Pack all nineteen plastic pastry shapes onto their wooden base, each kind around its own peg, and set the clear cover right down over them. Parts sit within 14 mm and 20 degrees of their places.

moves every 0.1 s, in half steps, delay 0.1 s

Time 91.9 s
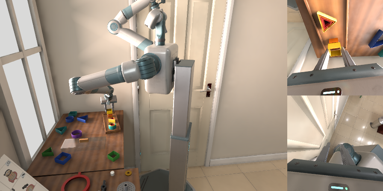C523 R540527627539591514535500406042e447515613 L421690610488590542404500472046e402595509

L504502500500498500500
L504506502500496500500
L504514502
L502522500
L502534500
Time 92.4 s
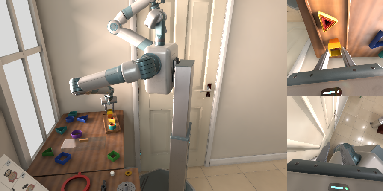C523 R541527627539591514535500406042e447515613 L421692610488590542404500471046e402596509

L502540500
L502536500
L502526498500500502510
L502516498
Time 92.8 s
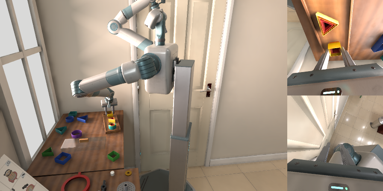C523 R540527627539591514535500406042e447515613 L421698610488590542404500471046e404601510

L502506498
hold
L502492498
L502464498
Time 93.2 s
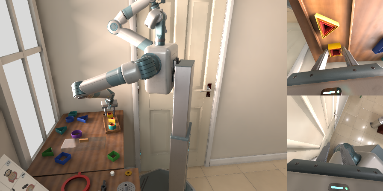C523 R541527627539591514535500406042e447515613 L421700610487590541404500471056e404602510

L498434494500498500500
L478424466496486498500
L457438435492476497525
L437464405490466495500
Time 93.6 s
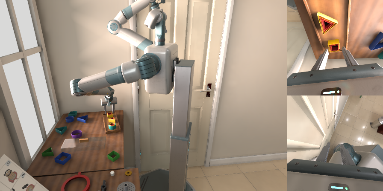C523 R541527627539591514535500406042e447515613 L420692608486590541405500469056e402597508

L429482395490464495500
L426496388490462493500
L426498388488464493500e493474423
L428500389488464493500e496472421
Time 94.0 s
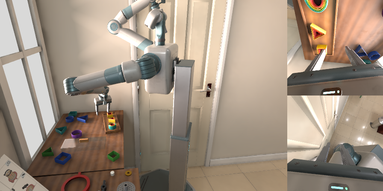C523 R540527627539591514535500406042e447515613 L408687591481593532414500449081e399591494

L428500389490464493500
L428500389490462493500
L428498389490462493500
L428498389491462491500
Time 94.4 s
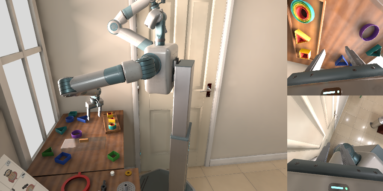C523 R540527627539591514535500406042e448515613 L395688572480595522427500431081e399587480

L430500389493462491500
L430500391493464491500
L430500391493464491500
L430498391493464489500
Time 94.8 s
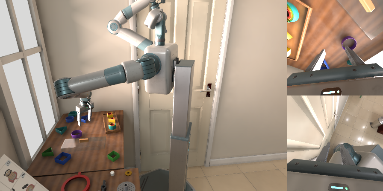C523 R540527627539591514535500406042e448515613 L382688552481597513445500417081e401584467

L432498391495462490500e511486455
L431498393495462490500e511482459
L431498393495462490500e511486465
L431498393497464490500e513494465
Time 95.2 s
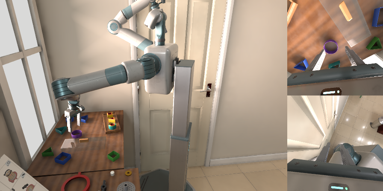C523 R540527627539591514535500406042e448515613 L369688533485599506465500406081e403582457

L431498393497464490500
L431498393497464490500
L433498393497462490500
L433502395499462490500
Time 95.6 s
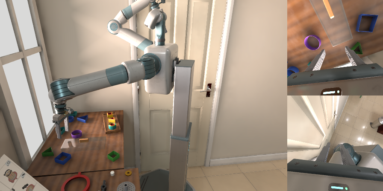C523 R540527627539591514535500406042e448515613 L356688514491600501487500401081e406581451

L435510399499464490500
L446528416501468490500
L462540437501472492500
L480534465500482496500
